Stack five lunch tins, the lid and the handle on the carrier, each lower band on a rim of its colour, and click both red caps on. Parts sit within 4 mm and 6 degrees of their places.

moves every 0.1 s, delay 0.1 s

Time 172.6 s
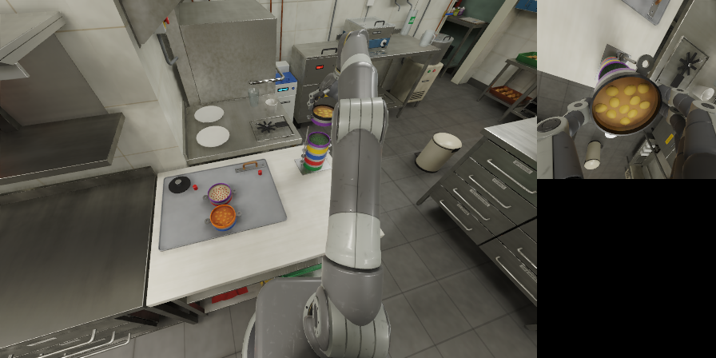C550 R564624452492598521439479577104t500435676i530557678m500562678r470595676e548564341

hold
hold
hold
R500499500500499500500
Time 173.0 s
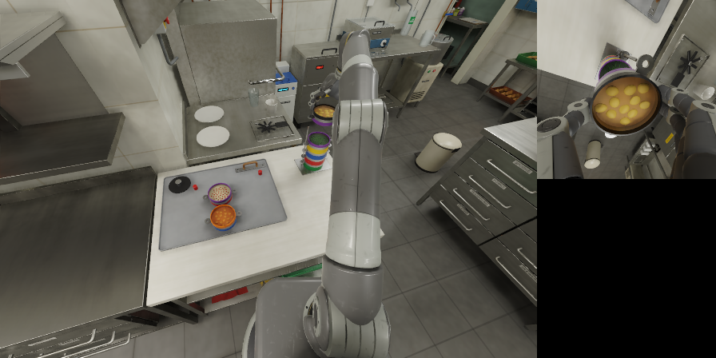C550 R564624452492598521439479577104t500435676i530557678m500562678r470595676e548564341

hold
R501504499500500500500
R500509498500501500500
R499517499
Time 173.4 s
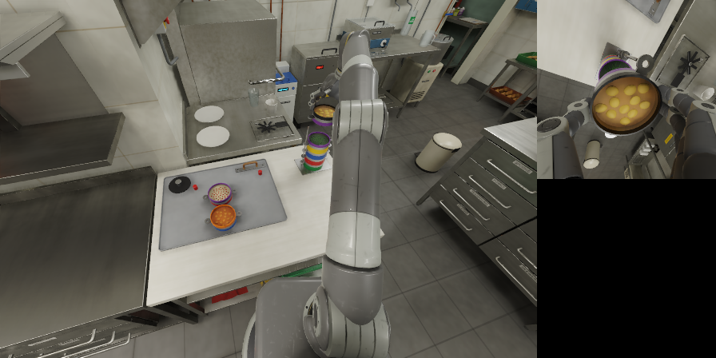C550 R565626452492598521439479576104t500435676i530557678m500562678r470595676e548563341

R499524499500501500500
R500524499
R500519499
R500513499
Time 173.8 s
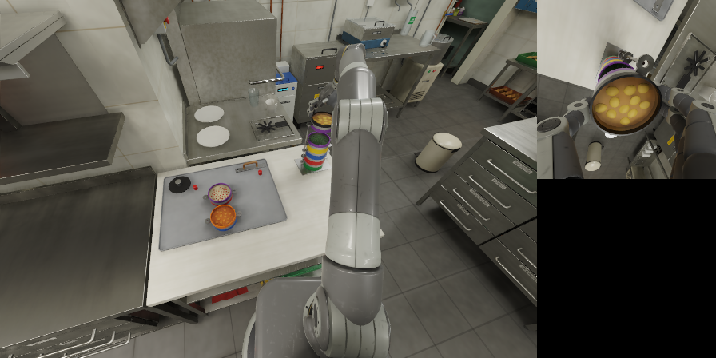C550 R564636451493598521440479577104t500435676i530557678m500562678r470595676e547563341

R500509499
R500506499
hold
hold
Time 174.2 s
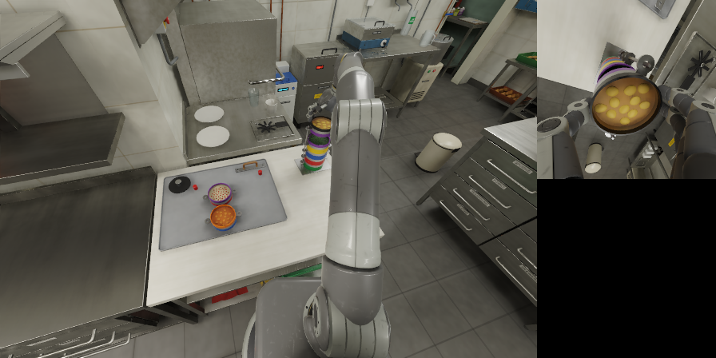C550 R564640451493598521440479577104t500435676i530557678m500562678r470595676e547564341

hold
R500503499500500500500
R500508499
R500516499
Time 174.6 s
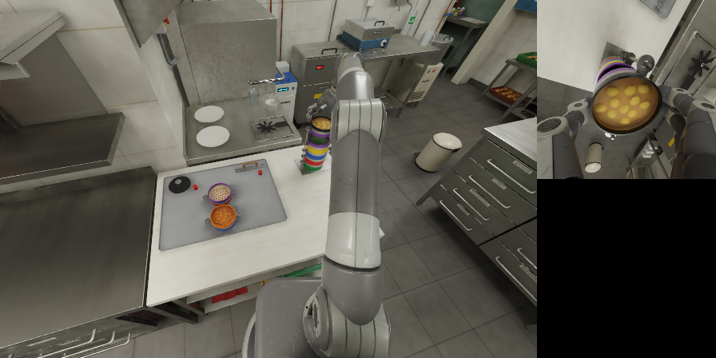C550 R564641452493598521440479577104t500435676i530557678m500562678r470595676e547564341

R500522499500501500500
R500521499e496503503
R499516499
R499511499
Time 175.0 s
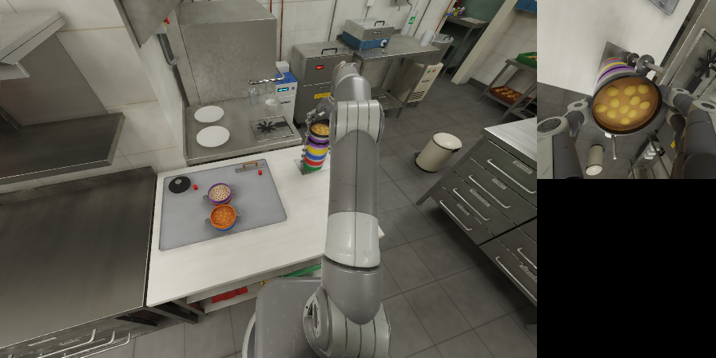C550 R564650451493598521441479578104t500435676i530557678m500562678r470595676e546565342

R500507499
R500503499
hold
hold
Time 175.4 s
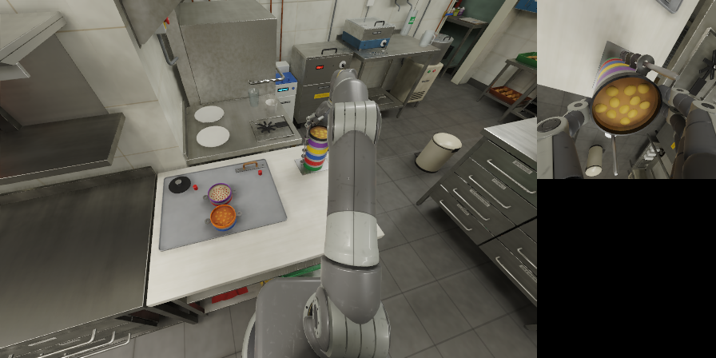C550 R564653451493598521441479578104t500435676i530557678m500562678r470595676e546566343

R500500499t500528498i500480499m500476499
Rt500523500i500487502m500481501r500504498
Rt500502504i500519502m500497504r500514493
R499500500t500481502i500543495m500518503r500517491
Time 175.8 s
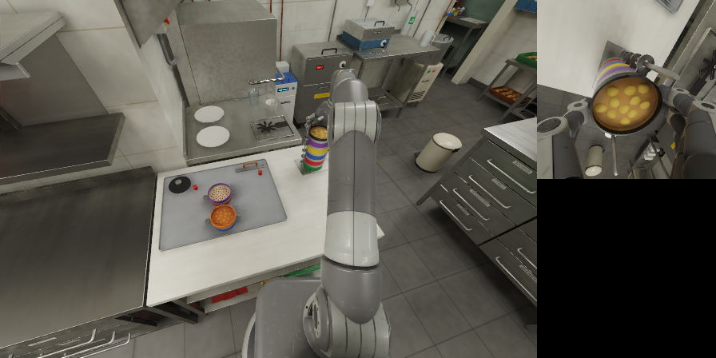C550 R564653451493598521440479578105t500435676i530558679m500562678r470597675e546566343

R499500500t500473499i500564478m500524500r500521487
Rt500478498i500550478m500520498r500516489
Rt500488498i500524486m500514497r500513490
Ri500510492m500507498
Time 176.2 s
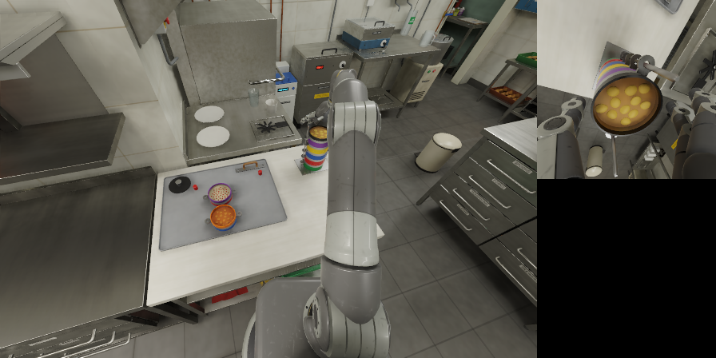C550 R564653451493598521441479578149t500412677i530619662m500585680r470620661e546566343

Rt500498500
R500499500t500502499m500497499
R500493500t500510499m500489500
R500484500m500488500
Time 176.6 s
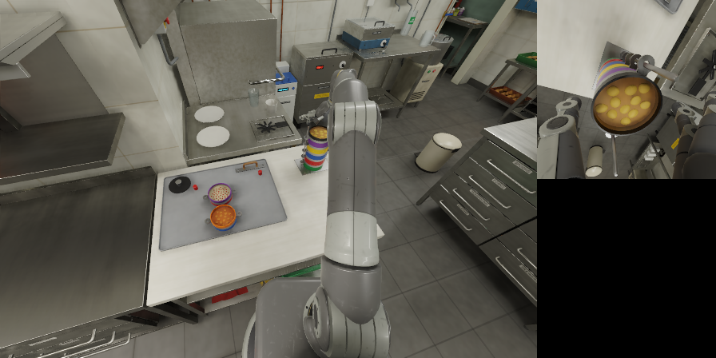C550 R564653451493598521441479578152t500412677i530624658m500587678r470624657e546566343

R500471500t500510499m500489500
R500459499t500508499m500489499
R496451499500499500500t500507500m500489500
R489451498500497500500t500506500m500489500
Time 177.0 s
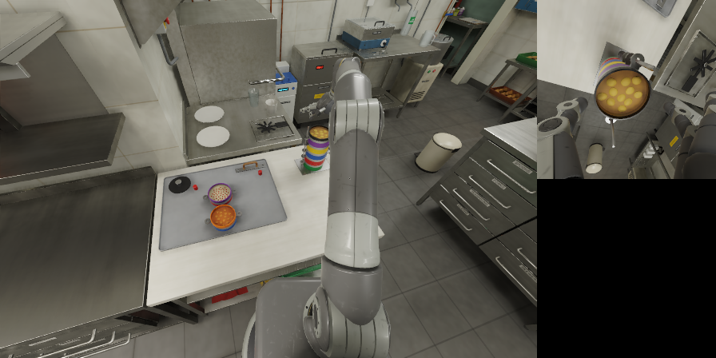C550 R564638451493597521441479578125t500424676i530624657m500572678r470624657e546562340

R473468494501494499500t500506500m500488500
R457488490502490499500t500507500m500488500
R449503488502488499500t500508500m500488500
R448512488502488499500t500508500m500488500
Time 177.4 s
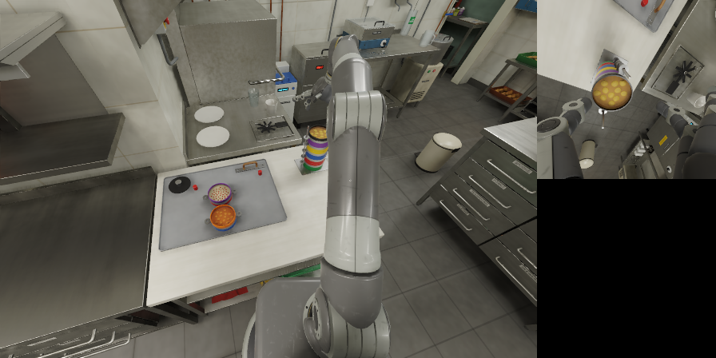C550 R550627448491597523432478569105t500430676i530624657m500558678r470625657e540554334

R449516488502489499500t500509500m500488500
R449516488502489499500t500509500m500488500
R449515488502488499500t500509500m500488500e480492490
R449515488502488499500t500510500m500488500
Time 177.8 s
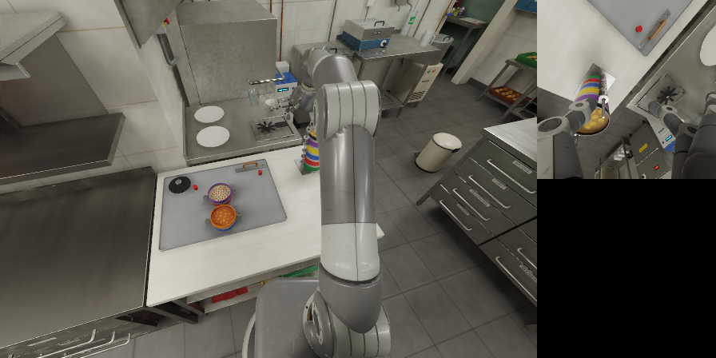C550 R527634443489596524420477555082t500439676i530624657m500545678r470625657e531548329

R449516488502488499500t500510500m500495500
R449515488502488499500t500509500m500495500
R450515489502489499500t500511500
R449515489503489499500t500512500
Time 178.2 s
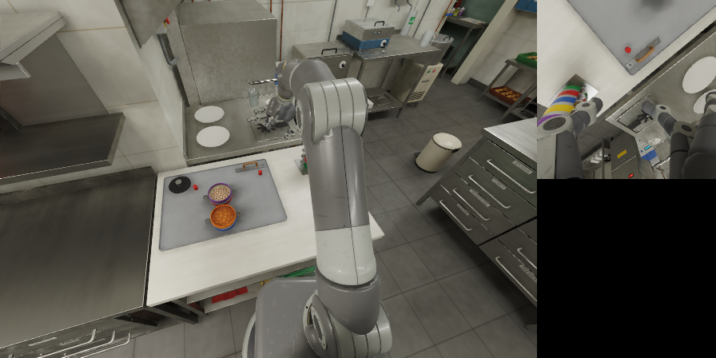C550 R504640438486596525411477539064t500449676i530624657m500536678r470625657e524547326

R450516488503488498500t500512500
R449515488502488498500t500503499m500494499
R450515489502488499500t500510497i500495504m500482495r500497503
R449515489503488499500t500504499i500501500m500497499r500500499
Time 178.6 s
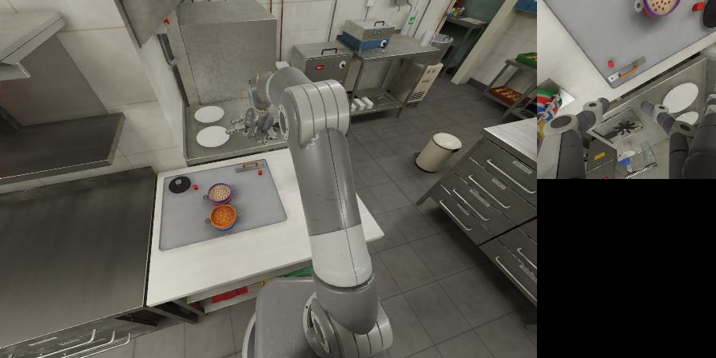C550 R481648432484595526405479521050t500460676i530624657m500532678r470625657e516549325

R449516488503488499500t500503500m500505501r500500499
R449516487503488499500r500502498
R450515489503488498500
R449515489503488498500e475512499
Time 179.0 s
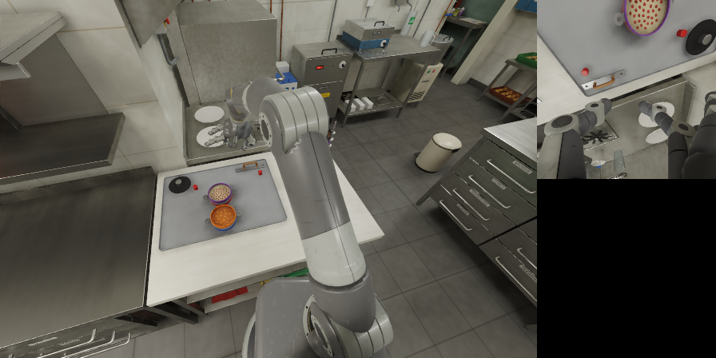C550 R458655427482595526402480502046t500463675i530624657m500533678r470625657e508553326

R449515488504488498500
R449516487503488498500
R450515489503488498500
R450515489504488499500
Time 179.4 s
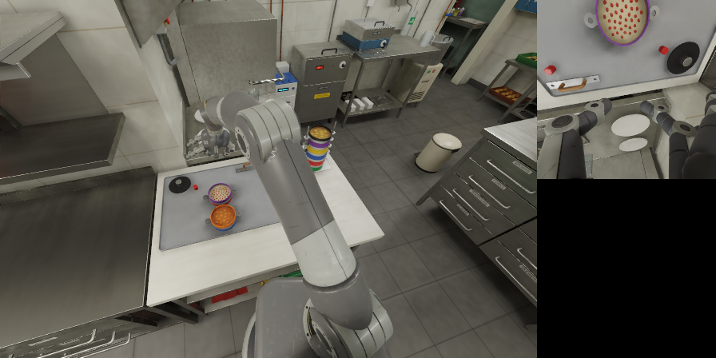C550 R435662422480594527403484483048t500463676i530624657m500534678r470625657e496560326

R449515488504488499500
R449515488503488498500
R449516489503488498500
R450517489504488499500
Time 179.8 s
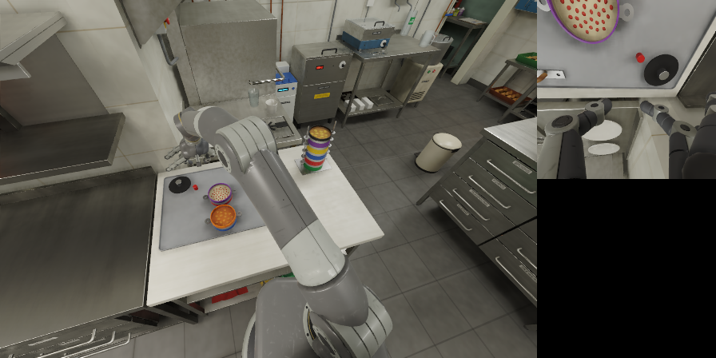C550 R412669416478594528407489464048t500463676i530624657m500534678r470625657e485571326

R451519488504488499500
R454521489504488499500
R465524492503489499500
R478525496503491500500
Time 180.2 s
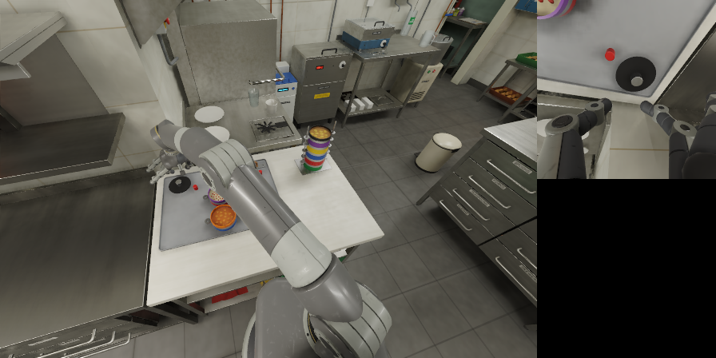C550 R391678411476593528415494447048t500463676i530624657m500534678r470625657e475586326

R490520499502495501500
R497513500
R500507500
R501504500500500500500
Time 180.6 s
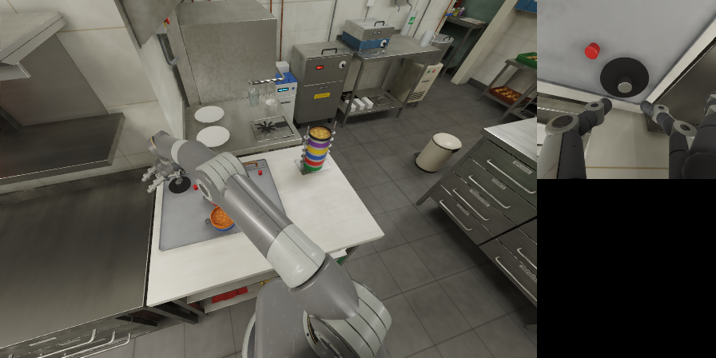C550 R386686410474592528419495442048t500463676i530624657m500534678r470625657e474591327

hold
hold
hold
hold
R501504500t500504500m500496500
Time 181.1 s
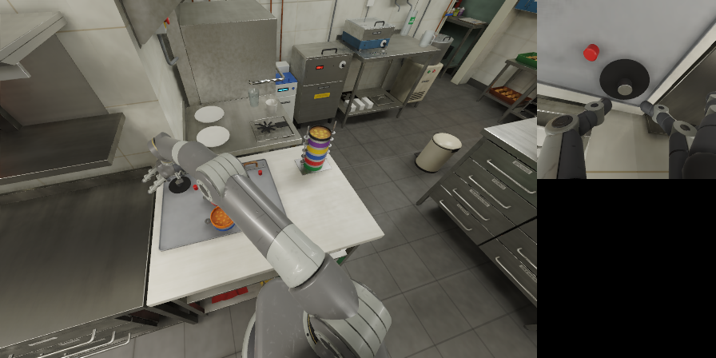C550 R387687411474592528419495442048t500463676i530624657m500534678r470625657e473592327

R500510500m500495500
R500519500t500505500m500495500
R500524500t500504500m500495500
R500521500t500504500m500495500
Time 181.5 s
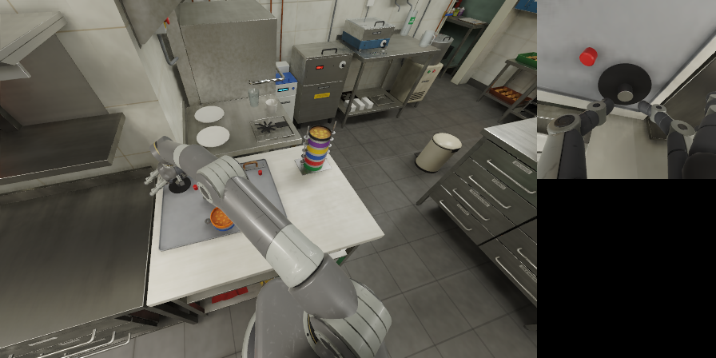C550 R387694410474592528419495442038t500468676i530624657m500529678r470625657e473596328

R500513500t500504500m500495500
R501506500t500504500m500495500
Rt500504500m500495500
Rt500504500m500495500
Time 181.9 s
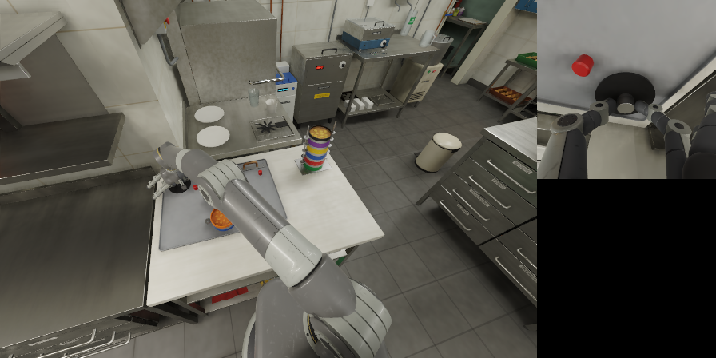C550 R387698411474592528419495442029t500472676i530624657m500523678r470625657e472598328

Rt500504500m500499500
Rt500505499i500499501m500491497r500499501
Rt500516494i500494505m500474489r500493506
Rt500525489i500493506m500459479
Rt500528487i500492506m500457476r500493506
R500499500t500529487i500492506m500457476r500492506
